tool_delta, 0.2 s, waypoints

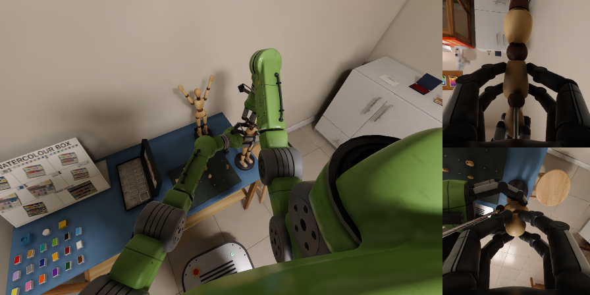R 132 555 508, 0 100 0, 68 -1 73, 7, tips 19 -12 146, 18 11 145, -18 11 146, -18 -11 145. L 132 633 510, 76 34 56, -59 0 81, 23, tips 18 19 145, 18 -20 146, -18 -22 146, -18 21 146. Base. Head -23 56. Camera 1642, 0 83 56, 100 0 0

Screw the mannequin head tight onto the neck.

R499500501500500527515t499493500i500509501m500509501r500491501 L500501500500500500486t499473487i500540476m500542476r500459476 B500500500
